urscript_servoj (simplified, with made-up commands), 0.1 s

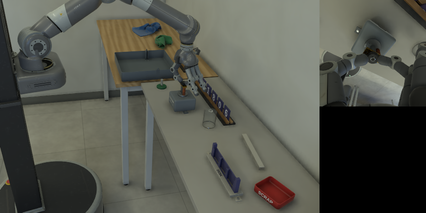R joints -7 54 -44 75 16 78 8, 691 -208 129, 0 0 -100, 34 -94 0, 19, tips 0 -22 157, 30 106 171, 0 20 159, -30 106 171. Torso joints 745. Base. Camera -16 -1429 829, 37 78 -51, 91 -41 4
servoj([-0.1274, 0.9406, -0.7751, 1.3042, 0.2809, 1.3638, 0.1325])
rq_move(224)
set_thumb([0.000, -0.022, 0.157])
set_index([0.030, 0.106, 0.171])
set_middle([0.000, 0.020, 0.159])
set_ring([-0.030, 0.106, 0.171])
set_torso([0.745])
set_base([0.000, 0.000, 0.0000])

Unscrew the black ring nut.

servoj([-0.0755, 0.9013, -0.6727, 1.3083, 0.2033, 1.3241, -0.2700])
rq_move(249)
set_thumb([0.000, -0.011, 0.152])
set_index([0.030, 0.109, 0.170])
set_middle([0.000, 0.004, 0.151])
set_ring([-0.030, 0.109, 0.170])
